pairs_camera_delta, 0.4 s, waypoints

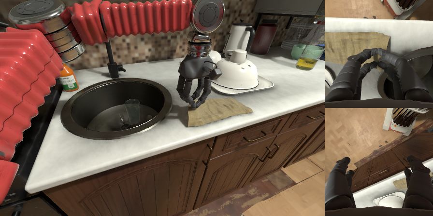R 386 13 187, 0 81 59, -99 -10 13, 126, tips 18 -74 147, 18 74 147, -18 74 147, -18 -74 146. L 95 -22 464, 1 81 59, -94 21 -28, 0, tips 18 2 147, 18 -8 148, -18 -11 147, -18 5 147. Camera 1183, 0 -81 -59

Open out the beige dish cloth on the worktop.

R: position x=+0 y=+0 z=+0 thumb thumb_x=+0 thumb_y=+0 thumb_z=+0 ring ring_x=+0 ring_y=+1 ring_z=+0 | L: position x=-25 y=+33 z=+17 rotation rx=-0.2 ry=-0.1 rz=+0.1 thumb thumb_x=+0 thumb_y=-14 thumb_z=-7 index index_x=+0 index_y=+20 index_z=-11 middle middle_x=+0 middle_y=+18 middle_z=-8 ring ring_x=+0 ring_y=-18 ring_z=-9
